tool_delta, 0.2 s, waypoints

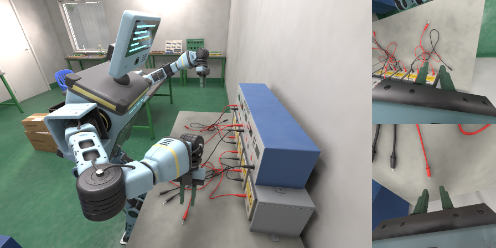R -9 552 392, -9 89 -45, 98 -1 -21, 28. L 107 374 1148, 0 94 -34, 50 30 82, 28. Base. Camera 1444, -1 51 86, 100 3 0

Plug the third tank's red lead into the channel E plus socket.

R507491527508500515500 L500500500 B500500500
